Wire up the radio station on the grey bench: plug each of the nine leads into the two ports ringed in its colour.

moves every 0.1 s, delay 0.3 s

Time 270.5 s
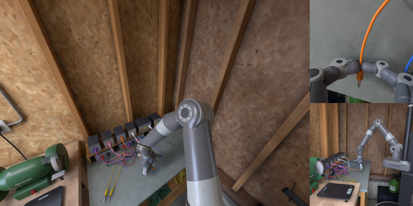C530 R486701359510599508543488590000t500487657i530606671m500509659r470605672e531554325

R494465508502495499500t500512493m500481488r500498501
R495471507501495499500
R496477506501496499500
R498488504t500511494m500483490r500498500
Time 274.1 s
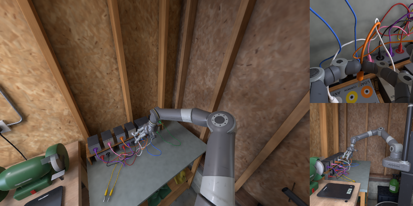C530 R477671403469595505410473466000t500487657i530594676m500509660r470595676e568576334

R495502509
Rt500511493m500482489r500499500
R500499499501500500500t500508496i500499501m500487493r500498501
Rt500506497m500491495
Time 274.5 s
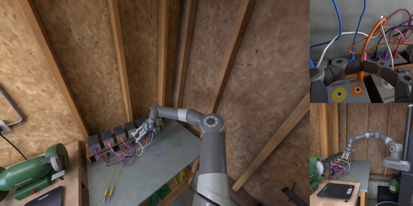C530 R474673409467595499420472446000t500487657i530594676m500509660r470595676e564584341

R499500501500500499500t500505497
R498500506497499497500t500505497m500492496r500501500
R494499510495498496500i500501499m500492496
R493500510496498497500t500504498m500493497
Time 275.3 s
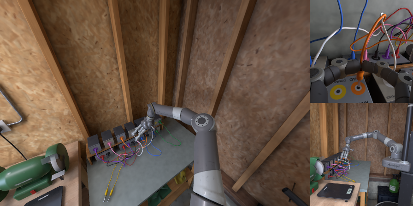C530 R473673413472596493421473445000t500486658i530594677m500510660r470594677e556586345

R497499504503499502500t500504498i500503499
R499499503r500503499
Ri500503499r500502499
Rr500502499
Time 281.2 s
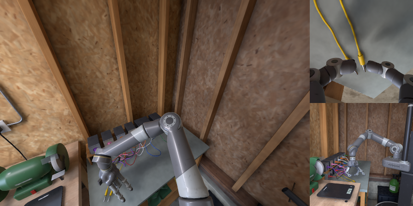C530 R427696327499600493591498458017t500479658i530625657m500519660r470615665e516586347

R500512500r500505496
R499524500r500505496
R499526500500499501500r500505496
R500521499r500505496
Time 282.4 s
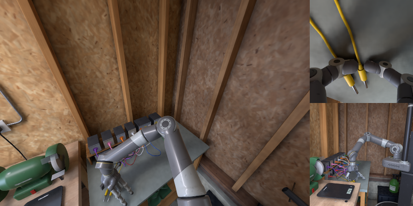C530 R426709327498600493591498458008t500483658i530625657m500514660r470623659e513594350

Rt500502499i500499501m500496498
Rt500507496i500495505m500488493r500498501
Rt500508495i500493506m500486491r500495504
Rt500506497i500493506m500490495r500495504
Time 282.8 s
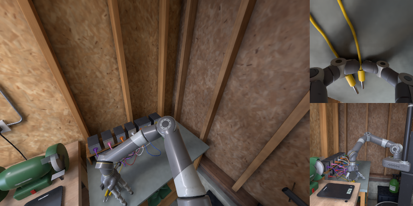C530 R426709327498600493591499459002t500485658i530625657m500511661r470623659e513594350

Rt500503498i500494504m500495497
R500499500i500495504m500495498r500502498
R500493500r500504497
R502485500500502500500r500505496
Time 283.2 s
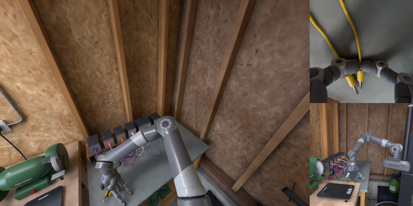C530 R426709327499600493591498459000t500486658i530620661m500509660r470615665e513594350

R509480497500506499500
R517479494499511497500
R525481491497516496500
R530485489496520496500e525489498
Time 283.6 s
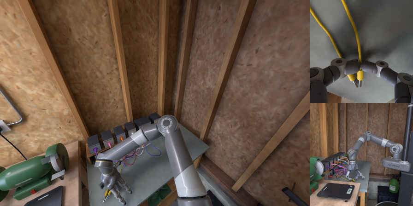C530 R427705327499600493590498456000t500486658i530615665m500509660r470616664e514592349

R528488490497519496500e524492499
R523491492497515496500
R513495495498508498500i500501499r500503497
hold
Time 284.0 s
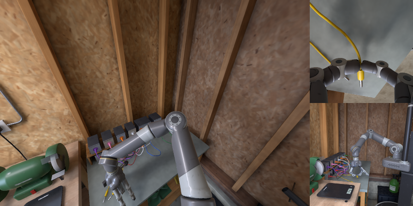C530 R438697322502599489575491435000t500486658i530615665m500509660r470616664e522585348

R500500500499500499500
hold
hold
R516500503500509500500
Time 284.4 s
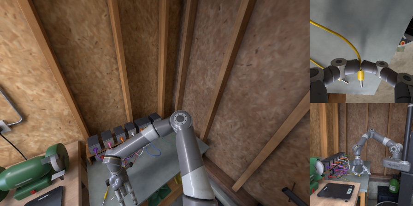C530 R443695321503599487568488427000t500486658i530616664m500509660r470615665e528583347

R534500507500518500500
R547499509500523501500e553492491
R551499511500527501500e559492486
R552500513500528500500e559491481
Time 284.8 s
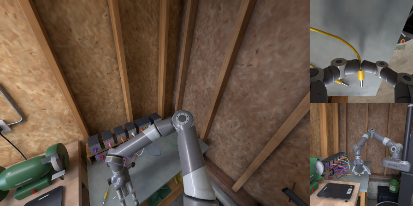C530 R448695322502599486560487421000t500486658i530616664m500509660r470614666e531583347

R552499515500528499500e556490477
R551498518500528499500
R549498522499527500500
R548498525499527500500e546494468
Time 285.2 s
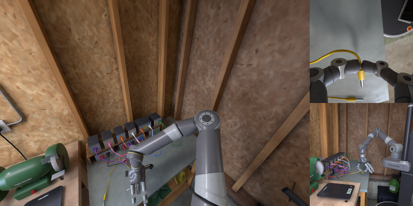C530 R470695327496599487523488403000t500486658i530616664m500509660r470614666e556578341

R547497527500527499500e539495468
R545495528500526499500e533494467
R543492528501525500500e529493466
R541487529501523500500e523492468
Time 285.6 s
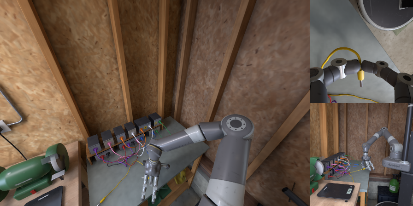C530 R492694337490599489481487403000t500486658i530616664m500509660r470614666e579575327

R538483529501521499500e517491471
R535479528501519499500e513491473
R531476527501516499500
R527477524501514500500t500504499i500499501m500494497r500505496
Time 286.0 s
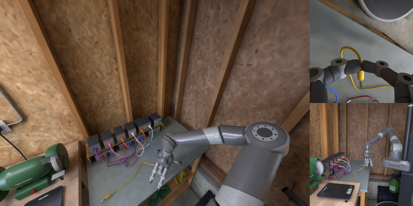C530 R511689350487599494446488417000t500486658i530616664m500509660r470614666e593572312

R521482520501511500500t500504498i500498502m500493496
R512490511501506499500t500505498i500497502r500504497
R503497504t500506497i500498501m500492495r500503498
hold
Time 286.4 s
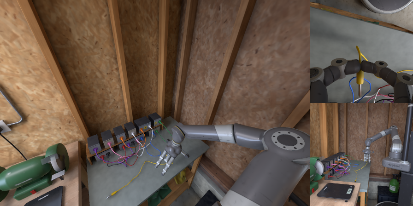C530 R524679362486599499427489432000t500486658i530616664m500508660r470614666e597569301

Ri500497502m500490494r500499500
R501499501t500507496i500496503m500489494
R506489509500502500500i500495503m500489493r500497502
R513479518500504499500t500508496i500496502m500488493r500494504
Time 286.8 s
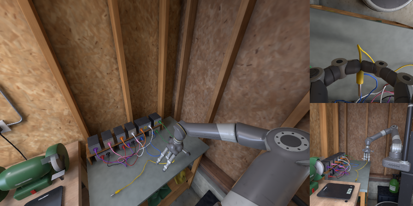C530 R526678364486599500425490434000t500487658i530613666m500508660r470617664e597567299

R517472525500505499500t500508495i500497502m500487492r500492505
R518470529499506499500t500509495i500497502m500486492e496496500
R515471534499506498500i500497502m500485491r500494504e492497508
R508475538500505498500e487498517
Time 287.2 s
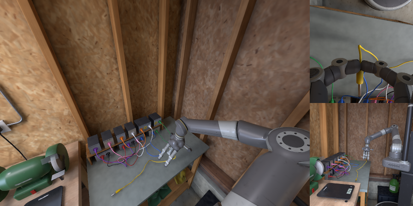C530 R530671369487599501423490437000t500487658i530608669m500508660r470612667e597566298

R498482541500504498500t500510494i500497502m500484490r500495503e483502527
R489489544
R482496544500501498500t500512493i500496502m500482489r500496502
R478500543
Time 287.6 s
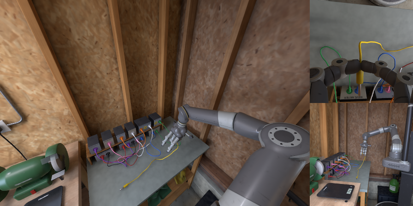C530 R535659385489599501417491444000t500487658i530605671m500508660r470606671e593564301

R477502542500500498500t500512492i500497501m500481487r500496502
R478505540499500498500t500513492i500497501m500480487r500496502e472519538
R478510537499500498500i500496502m500479486r500496502
R479516533498501497500
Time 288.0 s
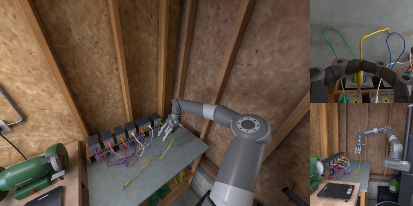C530 R529657402490600500416492446000t500487658i530601673m500508661r470602673e583568318

R480519528498501496500t500514491i500497502r500497501
R482522524497501496500
R484524521497501496500
R486524520497501496500
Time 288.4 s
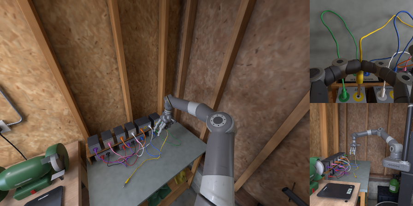C530 R519661419494600496416492446000t500487658i530597675m500508661r470598675e568577335

R487518517
R490512514500500499500i500499500r500499501
R496505508
hold
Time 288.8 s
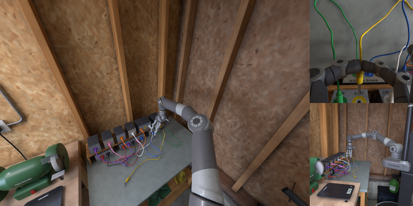C530 R511673429500599489415494448000t500487658i530596676m500508661r470595676e553588346

hold
hold
R497500505503499501500t500513492m500480487
R494500509506498501500t500512493m500482488
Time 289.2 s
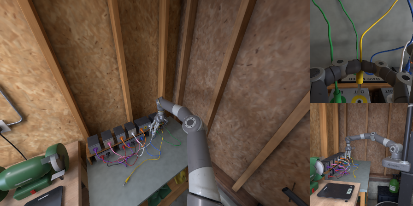C530 R509675432500599489415495448000t500487658i530595676m500508661r470595676e547593350

R494501508505498501500t500510494m500484490
R495502506m500485490
R497502505t500509494m500485491e498507503
R497502505501500500500t500509495m500486492
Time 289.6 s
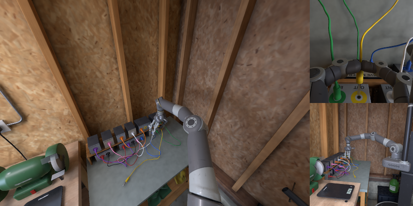C530 R507675435499600495416497446000t500488659i530595676m500508661r470595677e548592349

R498499504502500501500
R499497502503499502500t500508495m500487492
R500495502504499503500
R500494501504499503500
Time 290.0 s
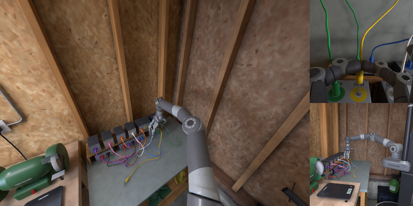C530 R506676437499600496416497446000t500487659i530595676m500508661r470596676e547594350

R500493501504499502500
R499493501503499502500
R499495501502499502500
hold
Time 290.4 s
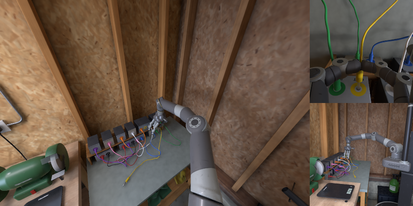C530 R506674438495600502417497444000t500487659i530595676m500508661r470595676e551592349

hold
hold
R498500503503499502500
R497500505505497504500
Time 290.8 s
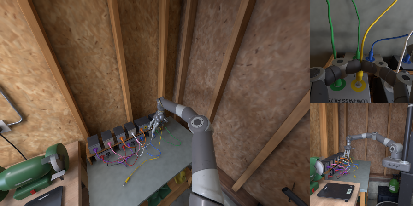C530 R505673438493600504418497443000t500487659i530595676m500508661r470595676e553591348

R496499507505497504500
R495499508504498503500
R493499509503499502500
R492499511502499501500
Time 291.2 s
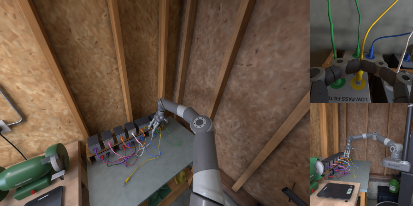C530 R505673439490599508419497441000t500487659i530595676m500508661r470595676e556591347

R491499513
R492498511
R494498509
hold
